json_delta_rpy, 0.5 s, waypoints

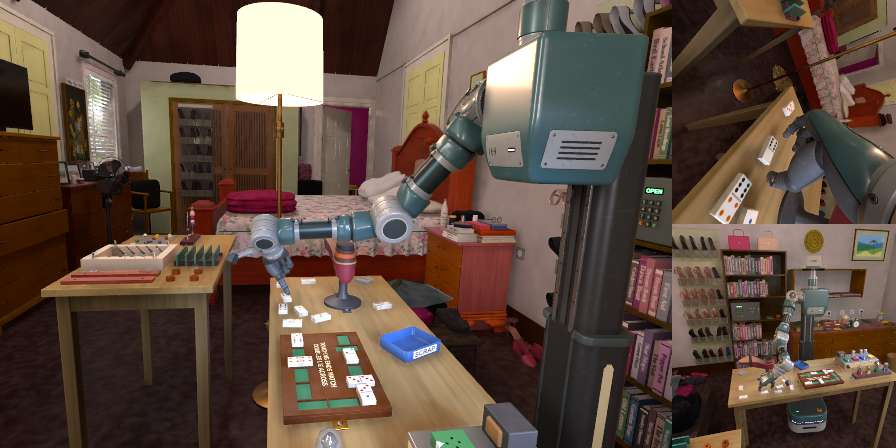R 531 -386 845, -41 -14 -90, 31 -95 0, 39, tips 15 10 125, 15 84 126, 6 44 74, -10 40 66, -21 39 59. Base. Camera 411 699 1217, -2 -99 -17, -100 2 3

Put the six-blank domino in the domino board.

{"arm": {"position": {"x": -1.0, "y": -8.8, "z": -21.6}, "rotation": {"roll": -0.5, "pitch": -0.4, "yaw": -0.5}, "thumb": {"thumb_x": 0.0, "thumb_y": -0.2, "thumb_z": 0.0}, "index": {"index_x": 0.0, "index_y": -0.9, "index_z": 0.0}, "middle": {"middle_x": 0.0, "middle_y": 0.1, "middle_z": 0.0}, "ring": {"ring_x": -0.1, "ring_y": 0.0, "ring_z": 0.1}, "little": {"little_x": 0.4, "little_y": 0.0, "little_z": -0.6}}}
